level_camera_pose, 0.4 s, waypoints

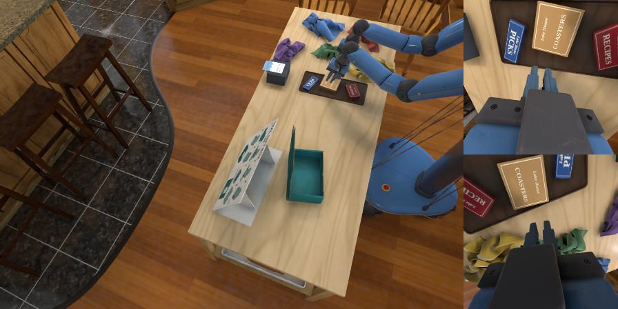R 511 1179 1233, -21 98 5, -85 -21 47, 13. L 444 1185 1112, -16 98 14, 86 21 -47, 13. Base. Camera 1296, -6 87 49, 100 7 0
R628795558479598505415479547013 L611796528484598514586521453013 B500500500

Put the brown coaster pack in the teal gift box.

R628804559479598505413479545013 L611805527483598514587521456013
